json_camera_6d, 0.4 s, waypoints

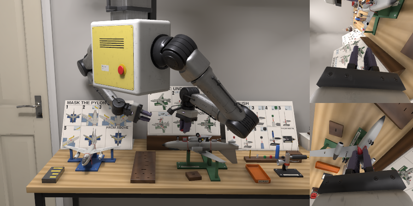R 147 126 1485, -11 97 24, -67 -25 70, 13. L -34 76 1628, 94 32 -7, -29 92 26, 19. Base. Camera 643, 0 -98 -21
{"right": {"position": [0.147, 0.126, 1.485], "rotation": [-0.733, 0.083, -0.675, -0.671, -0.246, 0.699], "gripper": 0.013}, "left": {"position": [-0.034, 0.076, 1.628], "rotation": [-0.149, 0.221, -0.964, -0.293, 0.921, 0.256], "gripper": 0.019}, "base": [0.000, 0.000, 0.000]}

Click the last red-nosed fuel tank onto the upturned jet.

{"right": {"position": [0.224, 0.150, 1.418], "rotation": [-0.972, 0.016, -0.236, -0.233, -0.217, 0.948], "gripper": 0.000}, "left": {"position": [-0.034, 0.076, 1.628], "rotation": [-0.149, 0.220, -0.964, -0.292, 0.921, 0.256], "gripper": 0.019}, "base": [0.000, 0.000, 0.000]}
